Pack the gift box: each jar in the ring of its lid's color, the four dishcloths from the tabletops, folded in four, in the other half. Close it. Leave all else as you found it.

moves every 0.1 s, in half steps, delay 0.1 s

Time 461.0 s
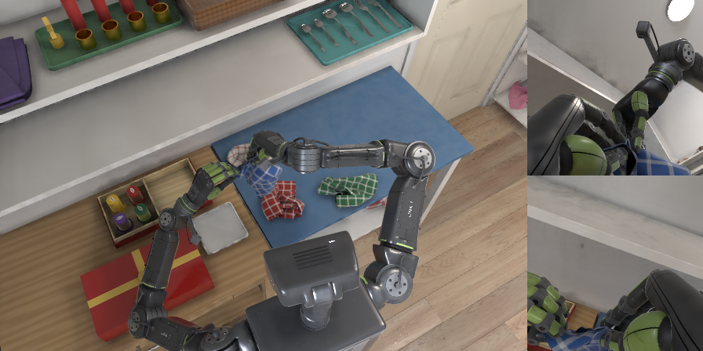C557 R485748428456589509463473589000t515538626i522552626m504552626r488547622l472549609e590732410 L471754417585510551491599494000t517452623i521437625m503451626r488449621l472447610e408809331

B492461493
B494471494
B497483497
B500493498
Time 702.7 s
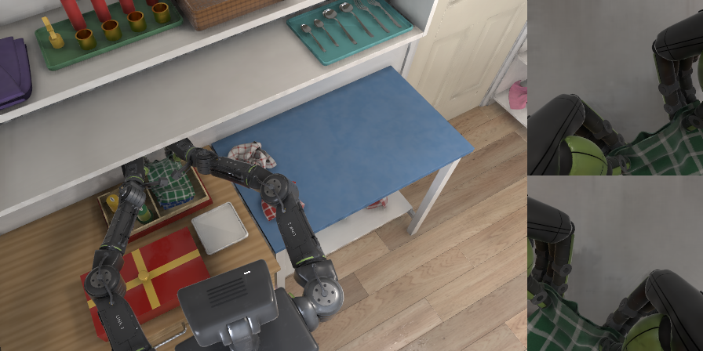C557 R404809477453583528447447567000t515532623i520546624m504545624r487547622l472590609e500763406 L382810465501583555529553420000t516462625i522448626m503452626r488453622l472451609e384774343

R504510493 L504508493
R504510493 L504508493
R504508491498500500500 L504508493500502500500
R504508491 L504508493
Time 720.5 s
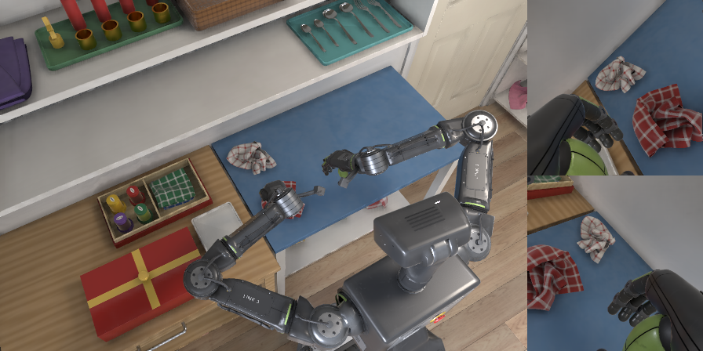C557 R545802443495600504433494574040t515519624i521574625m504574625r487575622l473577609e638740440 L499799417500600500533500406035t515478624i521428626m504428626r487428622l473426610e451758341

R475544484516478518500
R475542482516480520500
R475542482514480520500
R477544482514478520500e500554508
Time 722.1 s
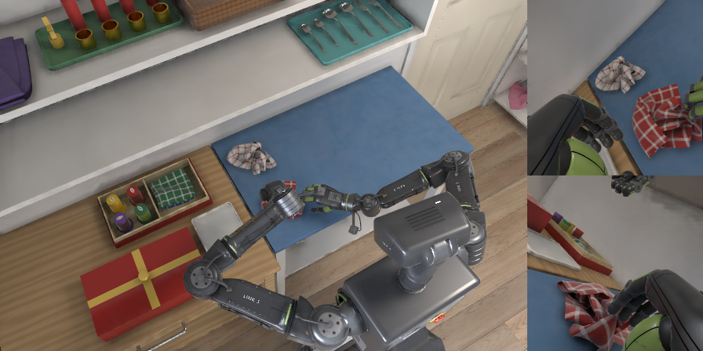C557 R526839437442579520425439526040t515519624i521574625m504574625r487575622l473577609e641789440 L499799417500600500533500406035t515478624i521428626m504428626r487428622l473426610e452758341

R500498498
hold
R499498498
R494500501499500494500
R487504503495500485500
R482504506494500482500
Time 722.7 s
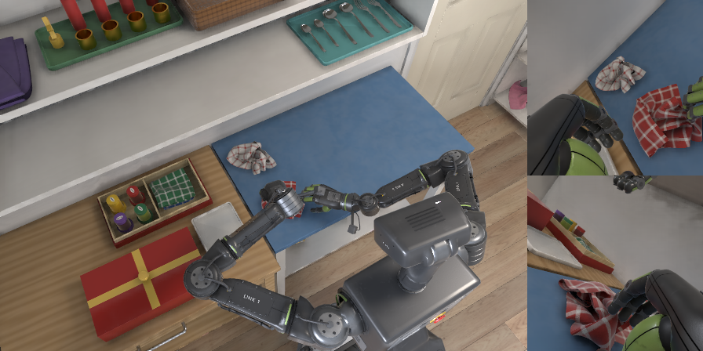C557 R525840437445581519423442527040t515519624i521574625m504574625r487575622l473577609e640789441 L499799417500600500533500406035t515478624i521428626m504428626r487428622l473426610e452758341

R482504506494500482500e455454518
R485506505494500482500e455454516
R485504503496500483500
R492502500496500489500
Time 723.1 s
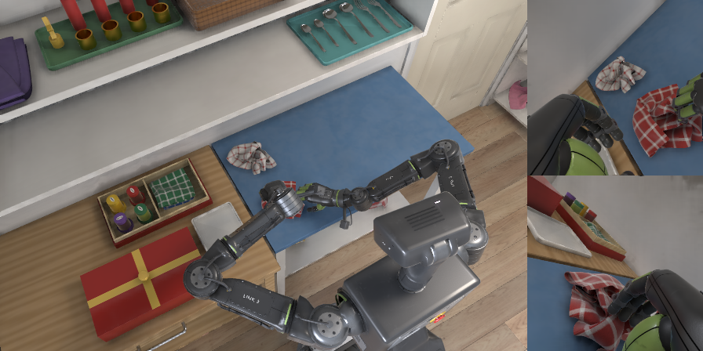C557 R522842438456589515416454529040t515519624i521574625m504574625r487575622l473577609e631780444 L499799417500600500533500406035t515478624i521428626m504428626r487428622l473426610e451758341

hold
hold
hold
hold
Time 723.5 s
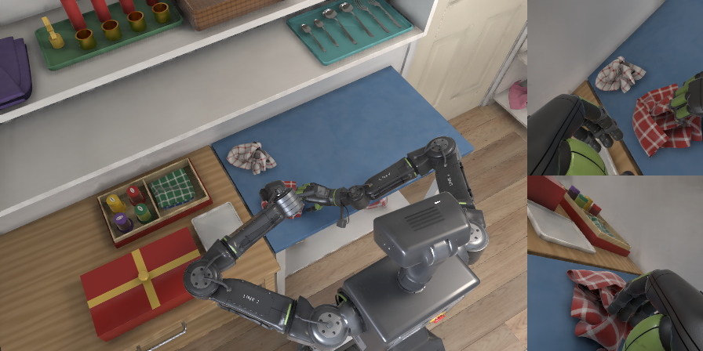C557 R521842438459590514415457530040t515519624i521574625m504574625r487575622l473577609e628777445 L499799417500600500533500406035t515478624i521428626m504428626r487428622l473426610e452758341

hold
R500502500
R500506500
R500508498
R500506500
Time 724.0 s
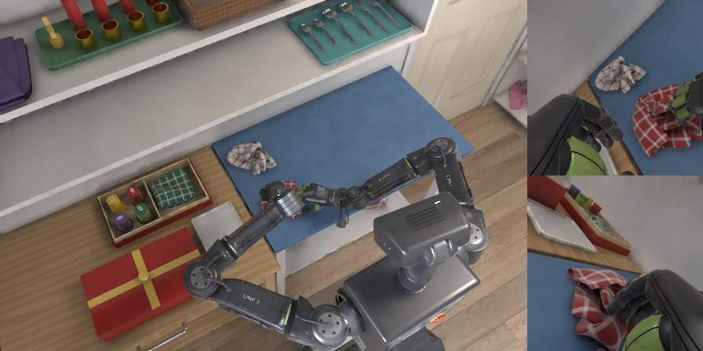C557 R521843439459590514415457530040t515519624i521574625m504574625r487575622l473577609e628777445 L499799417500600500533500406035t515478624i521428626m504428626r487428622l473426610e451758341

R498504500
R500498498
hold
Rt500500501
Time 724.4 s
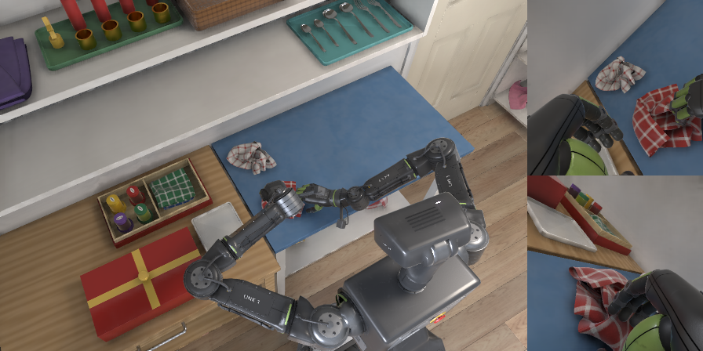C557 R521844439459590514415457530040t515519624i521574625m504574625r487575622l473577609e628778445 L499799417500600500533500406035t515478624i521428626m504428626r487428622l473426610e452758341

hold
hold
hold
R496498501503500505500
R493496503504500509500
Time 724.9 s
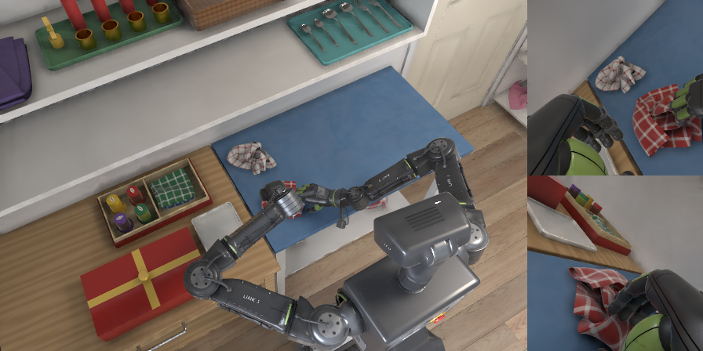C557 R521843439459590514415456530040t515520625i521574625m504574625r487575622l473577609e628778445 L499799417500600500533500406035t515478624i521428626m504428626r487428622l473426610e452758341

R493496503504500511500
R493496503505500513500
R493496503505500513500
R496496501505500513500
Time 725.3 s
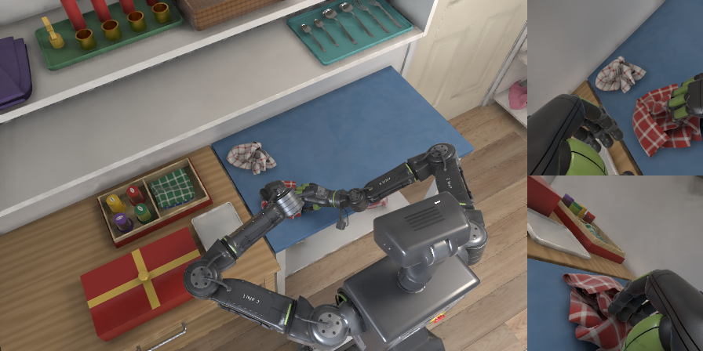C557 R519843440451586517419448528040t515519625i521574625m504574625r487575622l473577609e629784444 L499799417500600500533500406035t515478624i521428626m504428626r487428622l473426610e451758341

R498496500505500513500
R498498500503500513500
R498496500503500513500
R498496500505500513500
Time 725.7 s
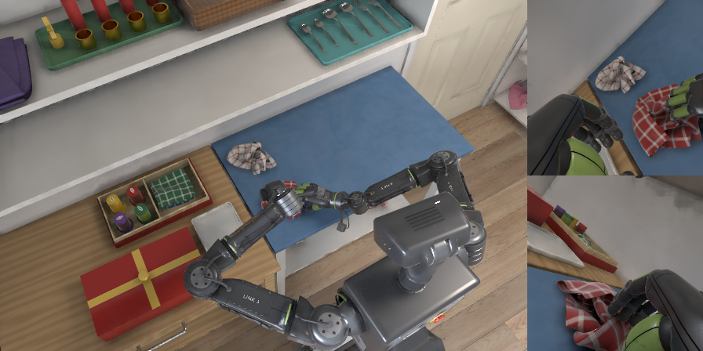C557 R518842440444580519424440526040t515519625i521574625m504574625r487575622l473577609e632790442 L499799417500600500533500406035t515478624i521428626m504428626r487428622l473426610e451758341

R498498501505500513500
R496498501505500513500
R494496501505500513500
R494496501505500513500
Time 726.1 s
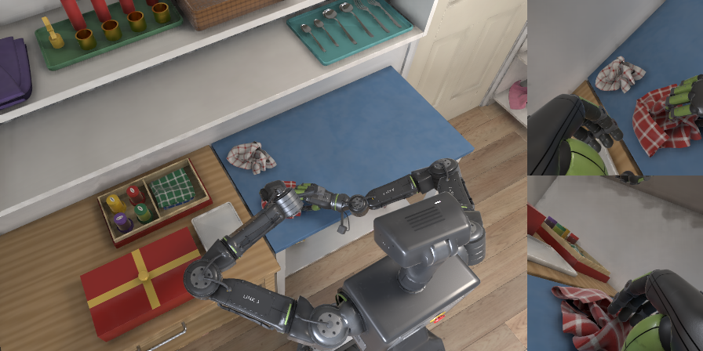C557 R516842440436574522430432524040t515519625i521574625m504574625r487575622l473577609e635797439 L499799417500600500533500406035t515478624i521428626m504428626r487428622l473426610e451758341

R494498501505500513500
R494498501504500511500
R498498500503500507500
hold
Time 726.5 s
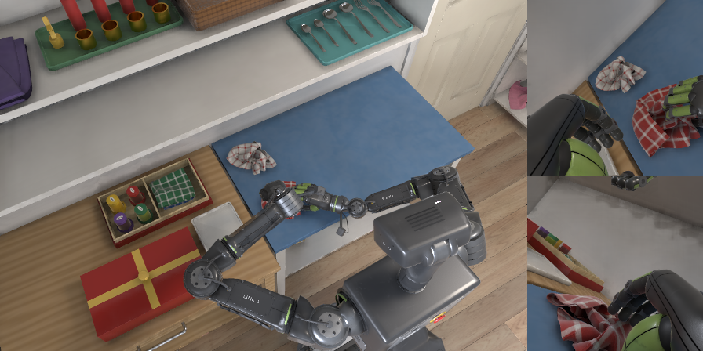C557 R515841441430567524436426522040t515519625i521574625m504574625r487575622l473577609e635803436 L499799417500600500533500406035t515478624i521428626m504428626r487428622l473426610e451758341

hold
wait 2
R502498499t500506499i500496500m500496500r500495500l500497500
R504500499i500495500l500496500
R505502497m500496500r500495500
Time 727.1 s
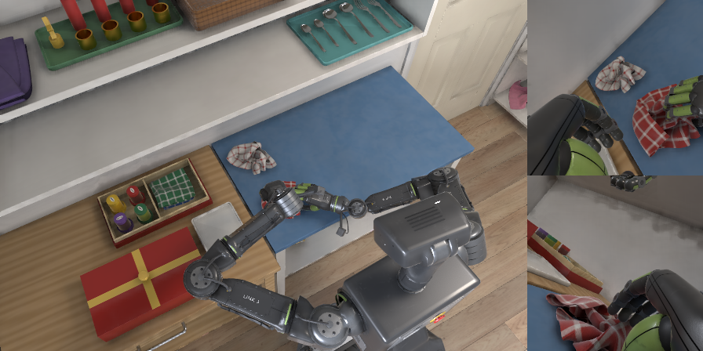C557 R515842441430567525437426521036t515522624i521572625m504573625r488573622l473575609e636804435 L499799417500600500533500406035t515478624i521428626m504428626r487428622l473426610e452758341

R505502497t500503500i500495500m500496500r500495500l500496500
R505500497t500503500i500495500m500496500r500495500l500496500
R505500497i500495500m500496500r500495500l500495500
R505500497t500503500i500495500m500496500r500495500l500495500e500498502
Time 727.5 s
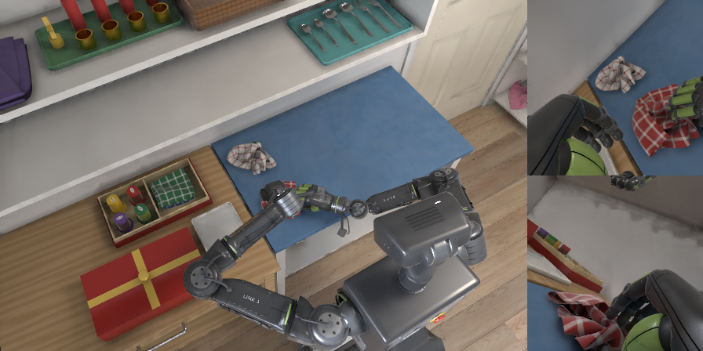C557 R516842441430567525437426521026t515526624i521566625m504568625r488566622l472570610e636805435 L499799417500600500533500406035t515478624i521428626m504428626r487428622l473426610e452758341

R505502497t500503500i500495500m500496500r500495500l500495500e500498502
R505502497t500503500i500495500m500496500r500495500l500494500
R505500497t500503500i500495500m500496500r500495500l500494500
R505500497t500504500i500495500m500496500r500495500l500494500
